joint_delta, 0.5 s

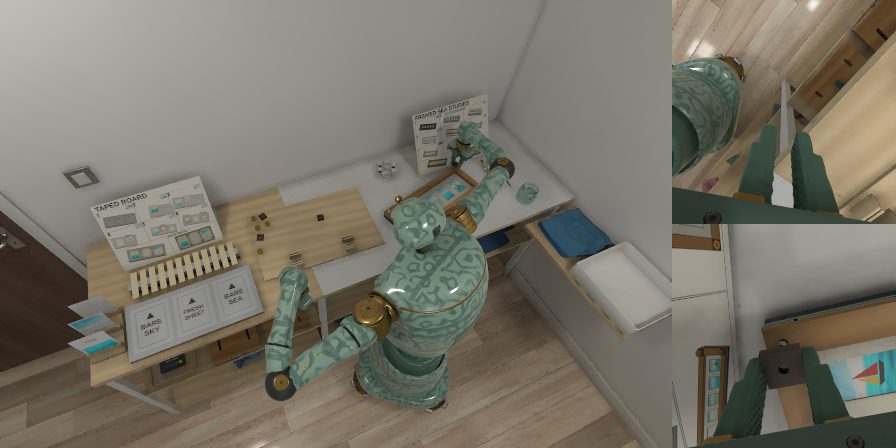R joints 52 96 -53 66 129 -96 -80, 336 -719 72, 0 0 -100, -98 17 0, 29. L joints 81 82 -56 139 142 -126 12, 342 328 146, 0 0 -100, 100 2 0, 14. Torso joints 247. Base. Camera -114 608 1382, 40 -42 -82, -74 -68 -1

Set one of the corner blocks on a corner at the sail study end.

R499493499483495503487471 B500500500
